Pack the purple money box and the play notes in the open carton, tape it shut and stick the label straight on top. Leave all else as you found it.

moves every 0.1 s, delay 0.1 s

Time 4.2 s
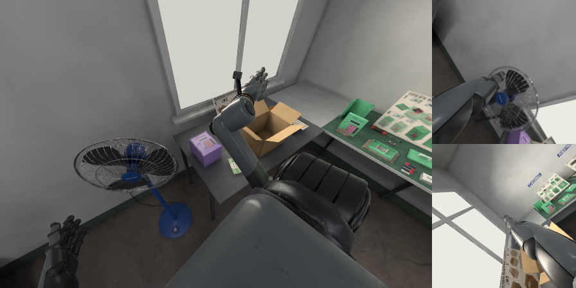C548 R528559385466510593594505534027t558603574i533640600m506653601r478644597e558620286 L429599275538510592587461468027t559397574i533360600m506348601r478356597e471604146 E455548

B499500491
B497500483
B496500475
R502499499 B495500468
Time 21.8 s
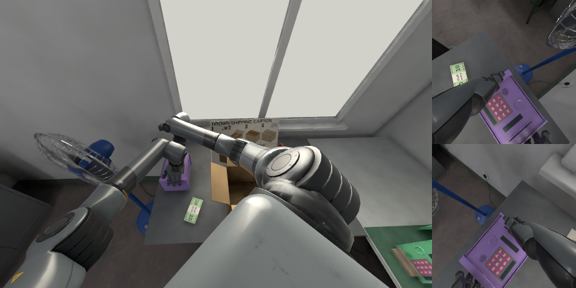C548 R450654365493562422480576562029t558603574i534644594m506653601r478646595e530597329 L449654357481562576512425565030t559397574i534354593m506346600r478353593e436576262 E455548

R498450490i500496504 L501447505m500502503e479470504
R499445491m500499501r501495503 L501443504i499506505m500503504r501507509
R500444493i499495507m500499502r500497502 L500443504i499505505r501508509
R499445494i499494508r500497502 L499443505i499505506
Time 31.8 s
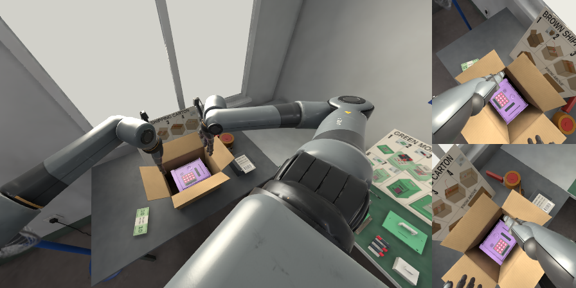C548 R478611352425560472547578542028t559603574i533642597m506653601r478644597e588554327 L463611345563560549561423516028t558397574i533358597m506347601r478356597e406562250 E455548

R499494501
L500500501
hold
hold
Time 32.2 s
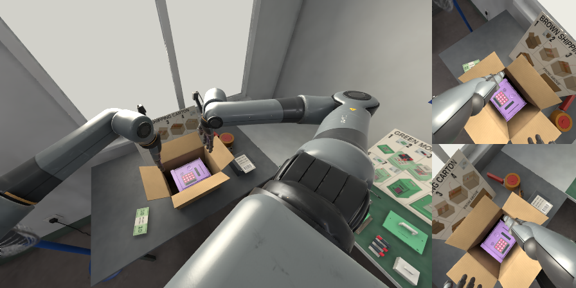C548 R478609352425560471547578542028t559603574i533642597m506653601r478644597e588553327 L463609345563560548561423517028t558397574i533358597m506347601r478356597e406561249 E455548

hold
hold
L500500499
hold
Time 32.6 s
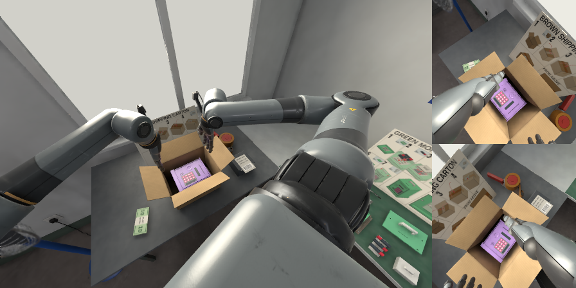C548 R478609352425560471546578542028t559603574i533642597m506653601r478644597e588553327 L463609345563560549561422516028t558397574i533358597m506347601r478356597e406561250 E455548

hold
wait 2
Lt507504502i500503503m500504504r500501501
Lt520523513i499513513m500534521r502517514
Lt519552532i497524521m500583515r506562522
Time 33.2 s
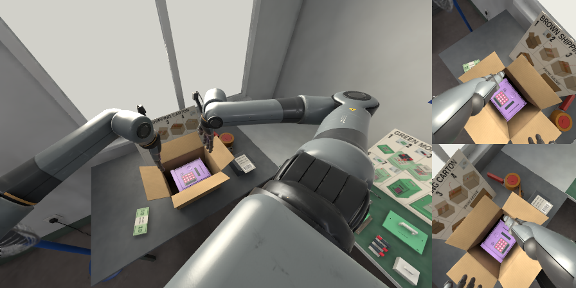C548 R478609352425560471546578542028t559603574i533642597m506653601r478644597e588553327 L463609345563560549561422516028t561399575i533359598m506349604r478356598e406561250 E455548

Lt494579545i496532523m500601477r509596494
Lt450592538m500573454r507583459
Lt444569520i498516508m500530458r503545452
Lt458536504
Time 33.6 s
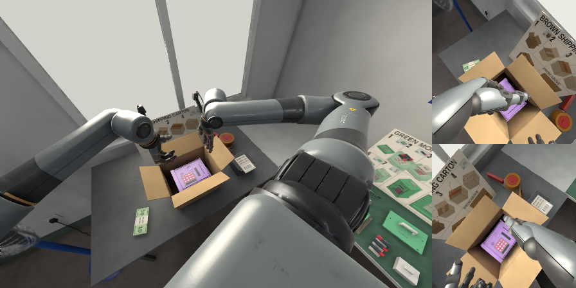C548 R478609352425560471546578542028t559603574i533642597m506653601r478644597e588553327 L463609345563560548561422516046t550486624i529393623m506454585r487456586e406561249 E455548

Lt484518496m500501495
L499500499t490503499i500501500r500500495
L491500491498494497500t494497500i500504501
L481501481496488494500i499507501
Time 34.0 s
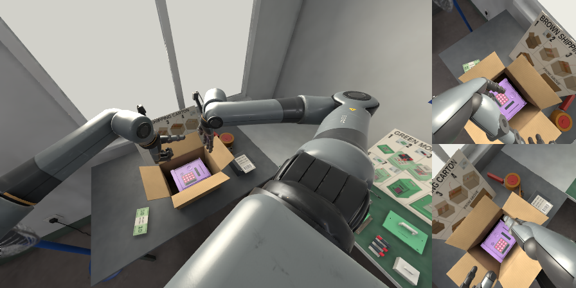C548 R478609352425560471546578542028t559603574i533642597m506653601r478644597e588553327 L462609344563560549560422517067t520510623i529396624m506456575r487460569e405561248 E455548

L475502476495485492500t499487502i499512503m500500498r500500497
L475503476494484491500t500499500i500504500m500500499r500500499
L476504477494484491500t500491501i500508501m500500499r500500498
L478504478494485491500t499504499i500496499m500500501r500500501
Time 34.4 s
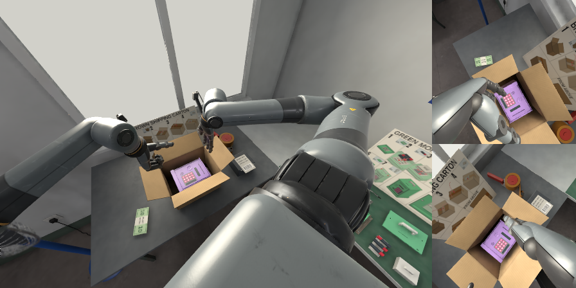C548 R478609352425560471546578542028t559603574i533642597m506653601r478644597e589553327 L452610335558557558544418536054t517501624i528405626m506456574r487460566e397564237 E455548

L480505479494485491500i500497499
L480505480494484492500
L480505480494484492500
L481506481494485491500t500501500
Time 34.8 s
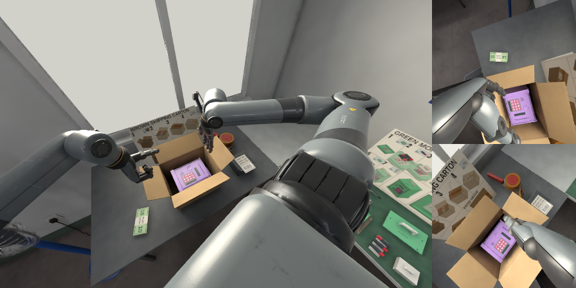C548 R478609352425560471546578542028t559603574i533642597m506653601r478644597e588553327 L442612326550556567523418552058t516504624i528403625m506456575r487460567e392567226 E455548

L481507482494485491500
L482507483494484491500
L483508484494484492500
L485509484494485492500
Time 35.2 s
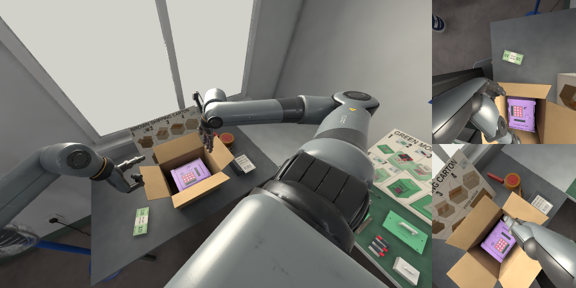C548 R478609352425560471546578542028t559603574i533642597m506653601r478644597e588553327 L434615319540556572498422562058t516505624i528403625m506456575r487460567e390569217 E455548

L485509485495485491500
L485509486495484491500
L486510486494484492500
L487510487494484492500
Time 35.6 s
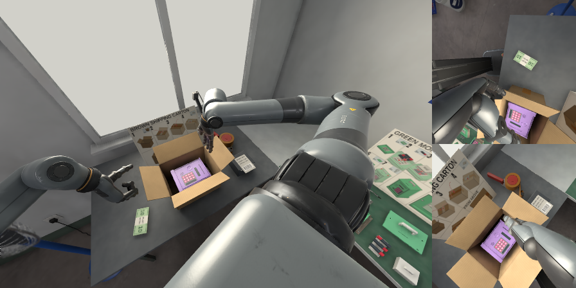C548 R478609352425560471546578542028t559603574i533642597m506653601r478644597e588553327 L427619312529558576473429565058t516505624i528403625m506456575r487460567e389572209 E455548

L488510488494484491500
L488511489494485491500
L489512490494485491500
L489513490495484492500
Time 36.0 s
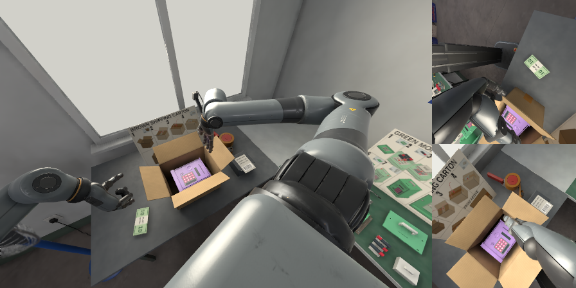C548 R478609352425560471546578542028t559603574i533642597m506653601r478644597e588553327 L421624307519562576449440562058t516505624i528403625m506456575r487460567e390574203 E455548

L490513491495484492500
L492513492494484492500
L492514493494484491500
L492515494495484491500
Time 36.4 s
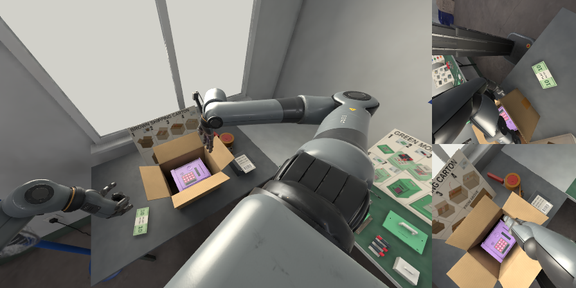C548 R478609352425560471546578542028t559603574i533642597m506653601r478644597e588553327 L417630303509567574428453551058t516505624i528403625m506456575r487460567e391577198 E455548

L493515494495485492500
L494515495494485492500
L495516496494484491500
L496517497495484491500
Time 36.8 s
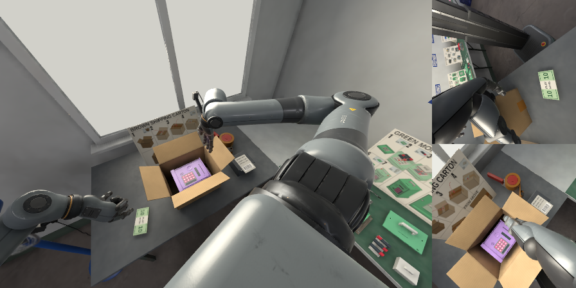C548 R478609352425560471546578542028t559603574i533642597m506653601r478644597e588553327 L413637301501573569412467536058t516505624i528403625m506456575r487460567e392580195 E455548

L496517497495484492500
L496517498494484492500
L497518499494485492500
L498519500494485492500
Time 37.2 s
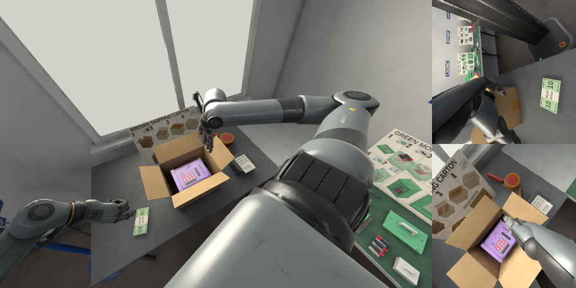C548 R478609352425560471546578542028t559603574i533642597m506653601r478644597e588553327 L411645300494579561403482515058t516505624i528403625m506456575r487460567e394584194 E455548

L499520501495484491500
L499520501495484491500
L500520502494484492500
L501520503494484492500
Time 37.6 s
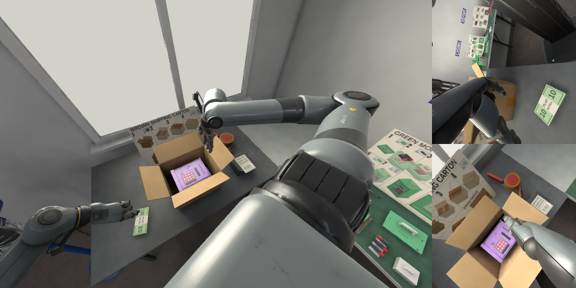C548 R478609352425560471546578542028t559603574i533642597m506653601r478644597e588553327 L411654300492585552400495492058t516505624i528403625m506456575r487460567e397589194 E455548

L502522504495484492500
L502522504495485492500
L501514502496490495500
L500505500499496498500
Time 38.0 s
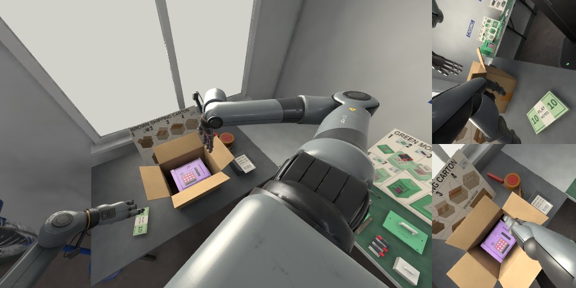C548 R478609352425560471546578542028t559603574i533642597m506653601r478644597e588553327 L411663301491590542405505470058t516505624i528403625m506456575r487460567e400593196 E455548

hold
hold
hold
hold
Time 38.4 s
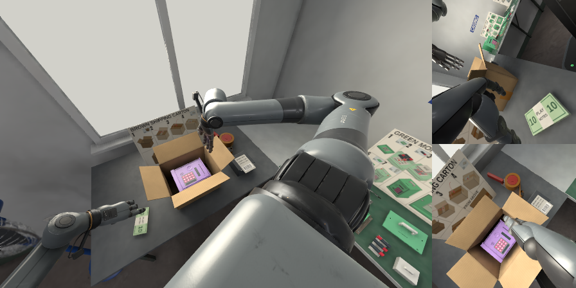C548 R478609352425560471546578542028t559603574i533642597m506653601r478644597e588553327 L411664301491590542405506468058t516505624i528403625m506456575r487460567e400593196 E455548

L500519500
L500538500500501500500
L500545499
L500543499500501501500
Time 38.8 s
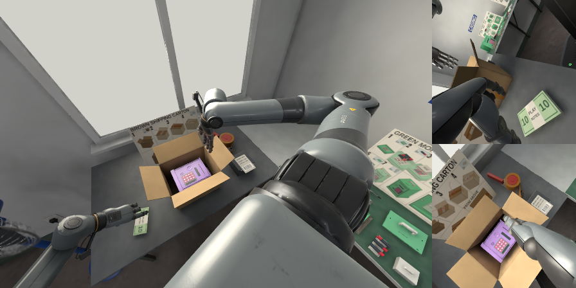C548 R478609352425560471546578542028t559603574i533642597m506653601r478644597e588553327 L411677301492590542405506469058t516505624i528403625m506456575r487460567e405599200 E455548

L501540499
L501535500
L500527500500500500500
L500518500
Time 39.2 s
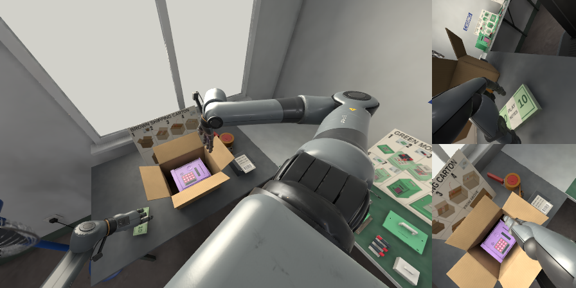C548 R478609352425560471546578542028t559603574i533642597m506653601r478644597e588553327 L411692301492590542405506470058t516505624i528403625m506456575r487460567e412605207 E455548

L500508500
L500504499
Lt502499500
hold
Lt502497500i500504500
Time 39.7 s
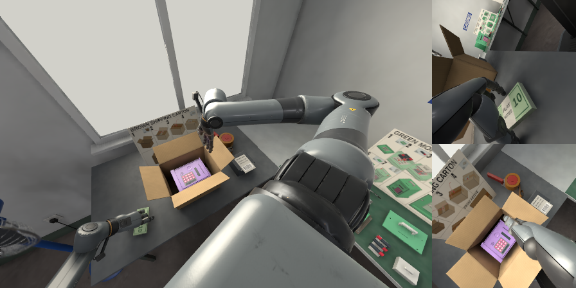C548 R478609352425560471546578542028t559603574i533642597m506653601r478644597e588553327 L411694302492590543405506470060t515506623i528402625m506456575r487460567e412606208 E455548

Lt502494500i500507500
L500503499
Lt501492501i499508501
Lt501492501i499509501
Lt501492501
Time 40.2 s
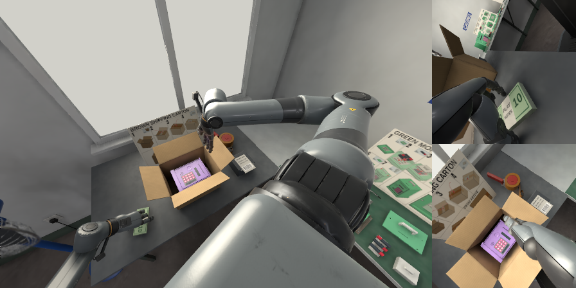C548 R478609352425560471546578542028t559603574i533642597m506653601r478644597e588553327 L411693302492590542405506470054t515502623i528405624m506456575r487460567e412605208 E455548

hold
Lt502494500
Li499507500
Lt502495500
Lt502494500
Li499507500
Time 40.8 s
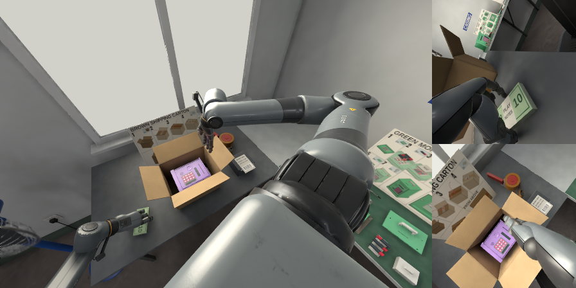C548 R478609352425560471546578542028t559603574i533642597m506653601r478644597e588553327 L411693302492590543405506470043t515494623i527412624m506456575r487460567e412605208 E455548

hold
Lt501495501i499507501
Li499507501
hold
Lt502498500
Li500505500
hold
Lt502498500
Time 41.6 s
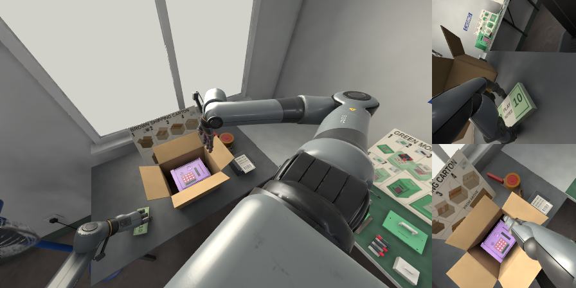C548 R478609352425560471546578542028t559603574i533642597m506653601r478644597e588553327 L411693302493590543405506470040t515491623i527412625m506456575r487460567e412605208 E455548

Lt502497500i500501500
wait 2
Lt502497500i500501500
Lt502497500
hold
Lt502497500
hold
Lt502496500
Lt502498500i500505500
Lt501494500i499509500m500500498r500500498
Lt502489500i499514500m500500497r500500497
Li499514500
Lt502490500i499513500m500500497r500500497
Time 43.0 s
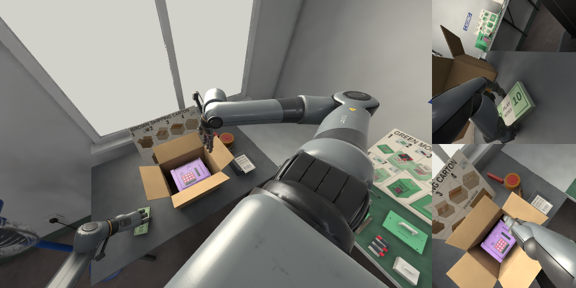C548 R478609352425560471546578542028t559603574i533642597m506653601r478644597e588553327 L411693302493590543405506470035t516487623i527415625m506456573r487460565e412605208 E455548

Lm500500497r500500497
Li499513499m500500497
Lm500500497r500500497
L498503498t502490499m500500497
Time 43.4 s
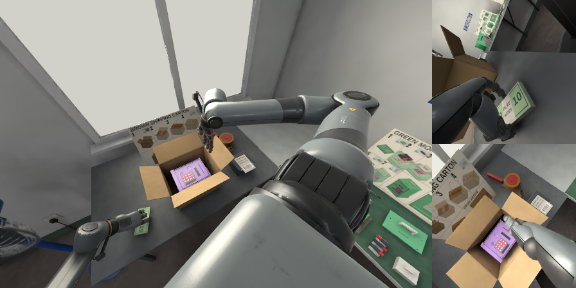C548 R478609352425560471546578542028t559603574i533642597m506653601r478644597e588553327 L411693302493590543405507470034t515486624i527415625m506456569r487460561e412605208 E455548

L498495498
L498485498i499513499m500500497r500499497
L499471500
L499462499
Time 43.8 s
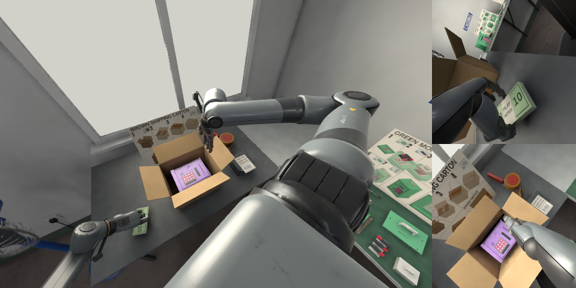C548 R478609352425560471546578542028t559603574i533642597m506653601r478644597e589553327 L411687301492590542405506470034t516487624i527416625m506456566r487459558e409603203 E455548

L499456499t501489499m500499498r500499499
L499453499
L499452499
L499451500e487480488
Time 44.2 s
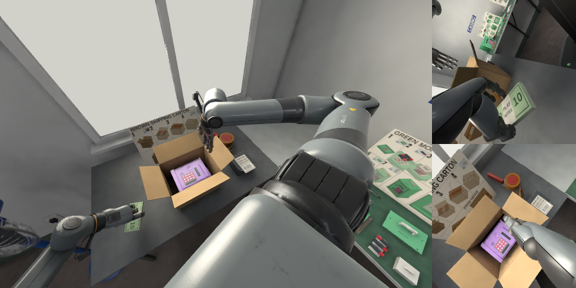C548 R478609352425560471546578542028t559603574i533642597m506653601r478644597e588553327 L411667300492590542405505470035t515487624i527416625m506455564r487458557e400594196 E455548

L499451500
L499451499
L499451499500500500500
L501452500
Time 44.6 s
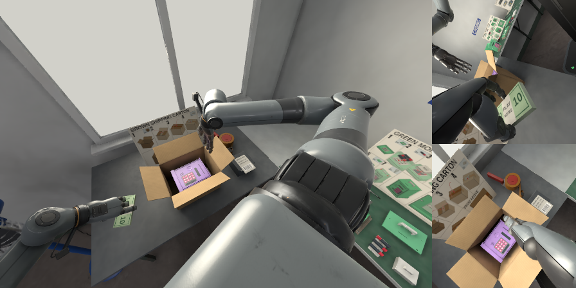C548 R478610352425560471546578542028t559603574i533642597m506653601r478644597e588554327 L410646300491590542405505469035t515487624i527416625m506455564r487458557e395585192 E455548

L503454503
R501499501 L507456506
R507492504 L514461512500499500500
R514485507 L522466518500497500500
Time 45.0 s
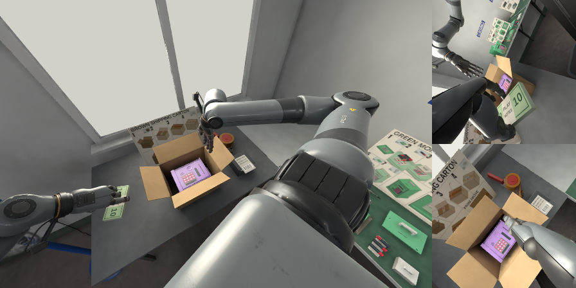C548 R479608353425560471546578542028t559603574i533642597m506653601r478644597e589553326 L414627303491590542405505469035t515487624i527416625m506455564r487458557e391577193 E455548

R517481508 L529472523500495499500
R518480509 L534477527500495499500
R518479510 L535481529500495500500
R518479510 L536485530500495500500
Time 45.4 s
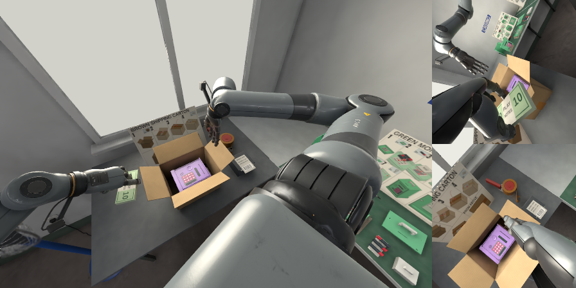C548 R487600357425560472546578542028t559603574i533642597m506653601r478644597e594554322 L427616314488591541408505462035t515487624i527416625m506455564r487458557e389573205 E455548

R518479510 L537489531501495500500
R518478510 L537494531501495500500
R518477510 L538499531500495500500
R518478510499499500500 L538504531500495500500
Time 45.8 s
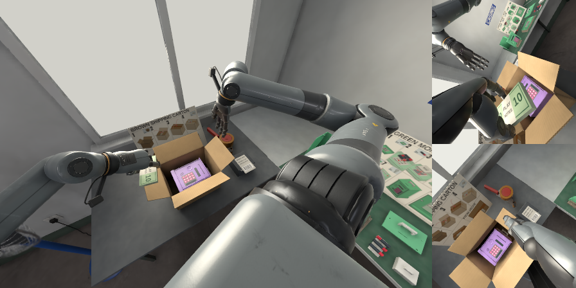C548 R495590361425560472546578542028t559603574i533642597m506653601r478644597e597558318 L444614328485591540411505455035t515487624i527416625m506455564r487458557e392571222 E455548

R518478510 L537509531501495500500
R518478510 L536513530501495500500
R517479509 L535517528501495500500
R517480508 L534521527501496500500
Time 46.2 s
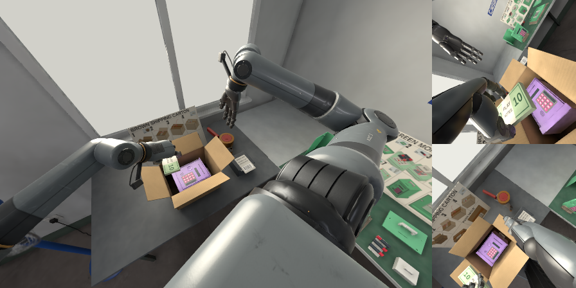C548 R503580365425559471546579541028t559603574i533642597m506653601r478644597e597560317 L460619341482590539415505448035t515487624i527416625m506455564r487458557e401571238 E455548

R516481508 L532524527500496500500
R514482508 L529525524500496500500
R509489505 L518516515
L505506505501499500500
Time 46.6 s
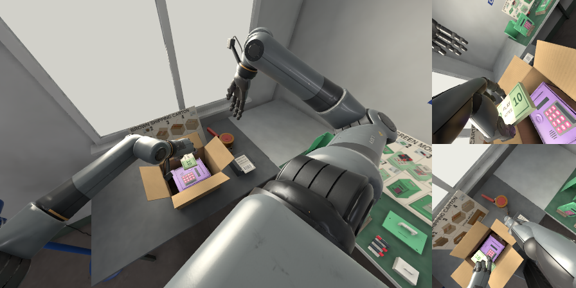C548 R509573368425559470546579541028t559603574i533642597m506653601r478644597e597560316 L471628350480591538417505444035t515487624i527416625m506455564r487458557e411575249 E455548

R499499499
hold
hold
hold
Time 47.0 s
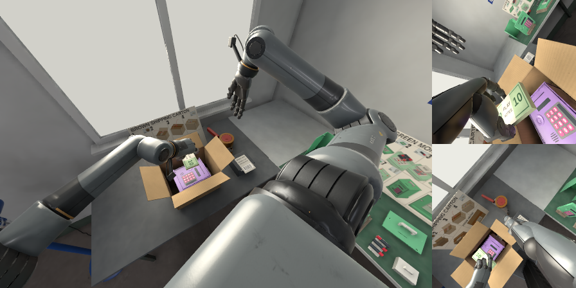C548 R509573369425559470546579541028t559603574i533642597m506653601r478644597e597560317 L471628351480590538418506444035t515487624i527416625m506455564r487458557e412575249 E455548

hold
L501500501
L500500500
Lt503489499r500499499
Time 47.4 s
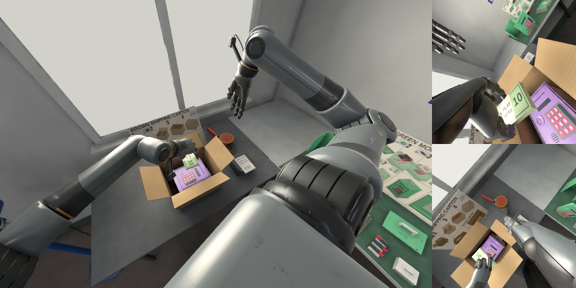C548 R509573369425559470546579541028t559603574i533642597m506653601r478644597e597560317 L471628351480590538418506444035t515487624i527416625m506455564r487458557e412575249 E455548

hold
L500500500
L500511500
L500531500
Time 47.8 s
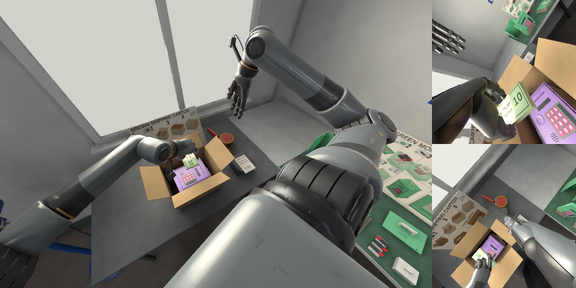C548 R509573369425559470546579541028t559603574i533642597m506653601r478644597e597560317 L471630351480590538418505444035t516487624i527416625m506455564r486457556e412576249 E455548

L500545500
L499548500
L500546500
L500543500
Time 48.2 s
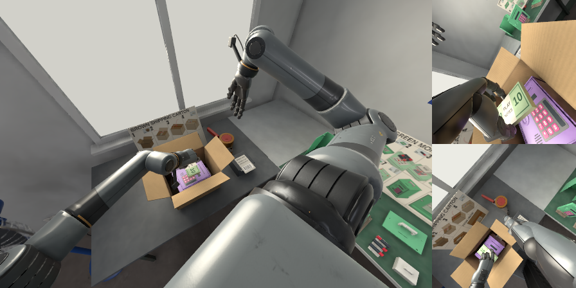C548 R509573369425559470546579541028t559603574i533642597m506653601r478644597e597560317 L471650351480590538418506444035t516487624i527416625m506455564r486457556e419585248 E455548

L500535500
L500523500
L500512499
L500505499
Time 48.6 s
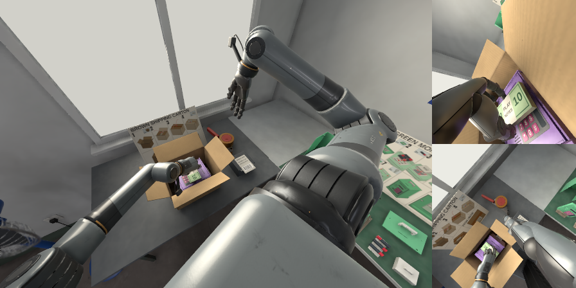C548 R509573369425559470546579541028t559603574i533642597m506653601r478644597e597560317 L471662351480590538418506444035t516487624i527416625m506455564r486457556e424591247 E455548

hold
Lt500488499
hold
Lt501494500i500506500
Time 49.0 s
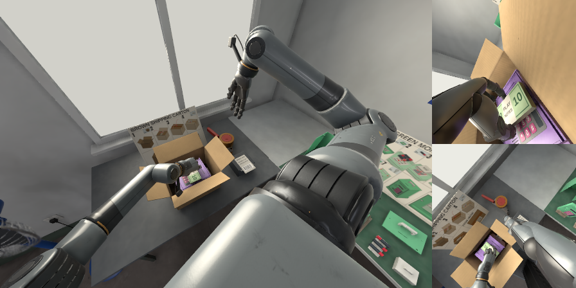C548 R509573369425559470546579541028t559603574i533642597m506653601r478644597e597560317 L471662351480590538418506444035t515487624i527416625m506455564r486457556e424591247 E455548

Lt501500500i500500501
Lt501501500i500499500
Lt501502500i500499500
Lt500502500i500498499
